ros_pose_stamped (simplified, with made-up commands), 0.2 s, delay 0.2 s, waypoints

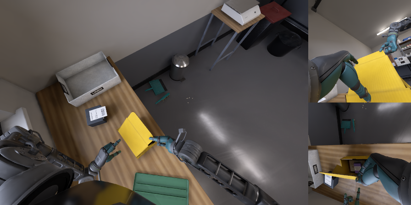R 255 58 229, -29 92 -25, 31 -16 -94, 0, tips 15 41 124, 16 54 125, 7 45 63, -10 43 55. L 135 215 144, 80 -37 -47, -53 -8 -84, 70, tips 15 11 123, 15 -104 124, 6 -43 74, -10 -40 66. Base. Head 26 69. Camera 210 24 896, 33 16 -93, 43 -90 0
right_pose: {position: {x: 0.2550, y: 0.0579, z: 0.2293}, orientation: {x: -0.761, y: -0.217, z: 0.014, w: 0.611}}
right_gripper: {position: 0.0000}
right_thumb: {thumb_x: 0.0150, thumb_y: 0.0405, thumb_z: 0.1242}
right_index: {index_x: 0.0163, index_y: 0.0535, index_z: 0.1249}
right_middle: {middle_x: 0.0066, middle_y: 0.0449, middle_z: 0.0627}
right_ring: {ring_x: -0.0100, ring_y: 0.0434, ring_z: 0.0553}
left_pose: {position: {x: 0.1354, y: 0.2146, z: 0.1441}, orientation: {x: -0.566, y: 0.644, z: -0.470, w: 0.209}}
left_gripper: {position: 0.0703}
left_thumb: {thumb_x: 0.0150, thumb_y: 0.0115, thumb_z: 0.1232}
left_index: {index_x: 0.0148, index_y: -0.1042, index_z: 0.1238}
left_middle: {middle_x: 0.0064, middle_y: -0.0433, middle_z: 0.0743}
left_ring: {ring_x: -0.0102, ring_y: -0.0405, ring_z: 0.0661}
base: {forward: 0.0000, left: 0.0000, turn_left: 0.000}
head: {pan: 0.448, tilt: 1.201}

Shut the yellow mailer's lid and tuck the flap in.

right_pose: {position: {x: 0.2553, y: 0.0577, z: 0.2284}, orientation: {x: -0.762, y: -0.213, z: 0.015, w: 0.611}}
right_thumb: {thumb_x: 0.0192, thumb_y: 0.0613, thumb_z: 0.1159}
right_index: {index_x: 0.0203, index_y: 0.0345, index_z: 0.1163}
right_middle: {middle_x: 0.0066, middle_y: 0.0443, middle_z: 0.0634}
right_ring: {ring_x: -0.0100, ring_y: 0.0430, ring_z: 0.0557}
left_pose: {position: {x: 0.1241, y: 0.1757, z: 0.1345}, orientation: {x: -0.719, y: 0.516, z: -0.435, w: 0.167}}
left_gripper: {position: 0.0705}
left_thumb: {thumb_x: 0.0150, thumb_y: 0.0118, thumb_z: 0.1234}
left_index: {index_x: 0.0149, index_y: -0.1044, index_z: 0.1238}
left_middle: {middle_x: 0.0064, middle_y: -0.0433, middle_z: 0.0737}
left_ring: {ring_x: -0.0102, ring_y: -0.0402, ring_z: 0.0656}
base: {forward: -0.0001, left: 0.0000, turn_left: 0.000}
